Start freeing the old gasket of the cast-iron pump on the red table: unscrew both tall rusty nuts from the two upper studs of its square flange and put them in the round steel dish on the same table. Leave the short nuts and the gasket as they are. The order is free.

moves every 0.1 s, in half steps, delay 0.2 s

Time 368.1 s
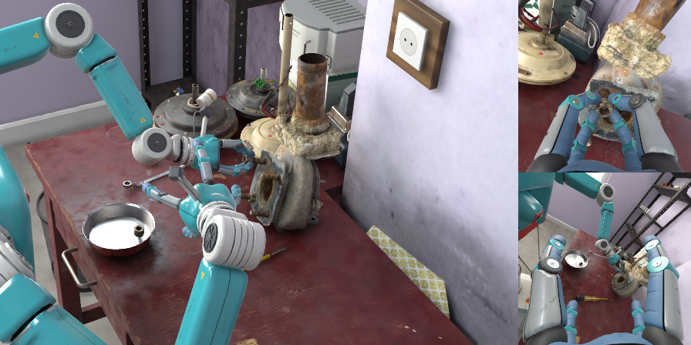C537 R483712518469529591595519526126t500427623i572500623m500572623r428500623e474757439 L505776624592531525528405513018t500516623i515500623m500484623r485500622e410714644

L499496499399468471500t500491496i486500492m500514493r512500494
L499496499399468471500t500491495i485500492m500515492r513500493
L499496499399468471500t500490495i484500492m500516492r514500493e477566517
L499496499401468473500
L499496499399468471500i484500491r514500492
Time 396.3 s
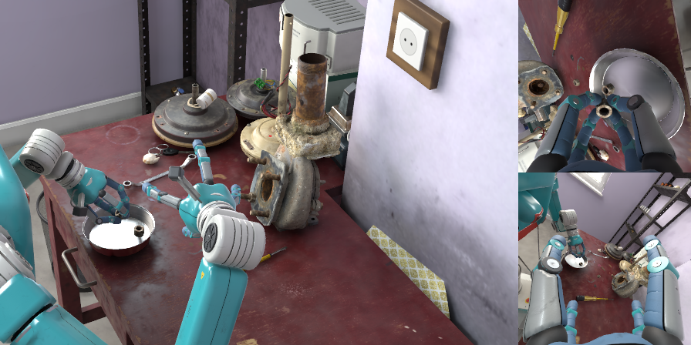C537 R483712517469529591595519526126t500427623i572500623m500572623r428500623e474757439 L440788591565576506454546425016t500514623i515500623m500484623r485500622e365796622

L500498500i483503491r515503492
Li483503491r515503492
L500498500i483503491r515503492
Li483503491r515503492
Li483503491r515503492
Li483503491r515503492
L499500501i483503491r515503492
L499508501i483503491r515503492
L497518500i483503491r515503492
L499528499i483503491r515503492
L500532500i483503491r515503492
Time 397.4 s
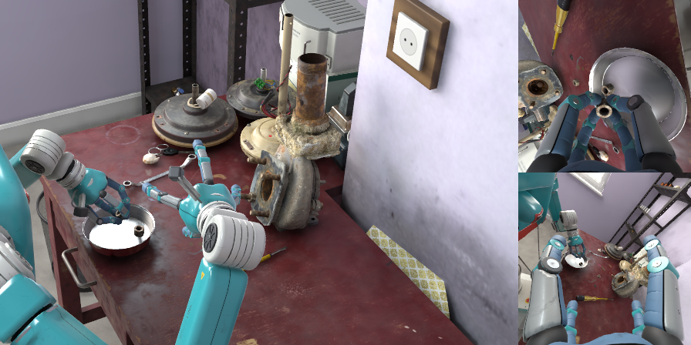C537 R483712518469529591595519526126t500427623i572500623m500572623r428500623e474757439 L441790591565576506454546424016t500514624i515500623m500484623r485500622e362796622

L499528501i483503491r515503492
L497524500i483503491m501515493r515503492
L499518499i483503491r515503492
L500512500t500490495i487503494m500511495r511503495
Lt500496498i495501498m500504498r504501498
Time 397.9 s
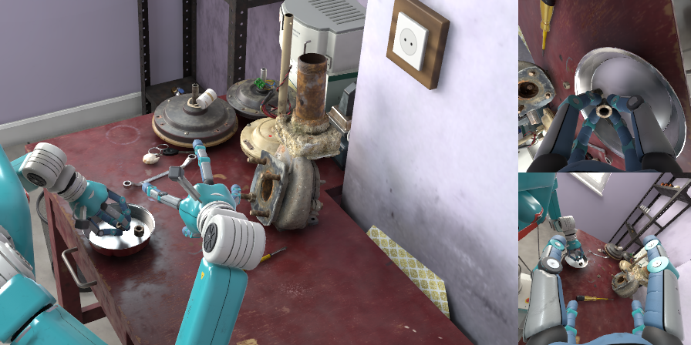C537 R483712518469529591595519526126t500427623i572500623m500572623r428500623e474757439 L440798591565576506454546424016t500514624i515500623m500484623r485500622e356798622

L500498500t500501500i501500500m500499500r499500500
L499496499t500503500i502500500m500498500r498500500
L499492499t500504500i503500499m500498499r497500499
Lt500505500i504500499m500497499r496500499
Lt500509500i508500500m500493500r491500500
